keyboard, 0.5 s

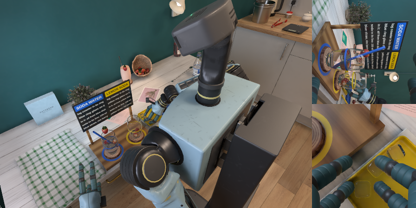R -76 777 775, -60 80 -1, -2 0 100, 25, tips 18 -21 131, 19 20 131, -19 20 131, -19 -20 131. L -271 657 353, -29 7 96, 3 -100 8, 112, tips 19 66 131, 19 -66 131, -19 -66 131, -19 66 131. Base. Camera 823, -3 65 76, 100 4 0

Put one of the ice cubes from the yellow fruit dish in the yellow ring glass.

R> f3 w2 x6 thumb 0 7 0 index 0 -4 0 middle 0 -6 -1 ring 0 5 -1
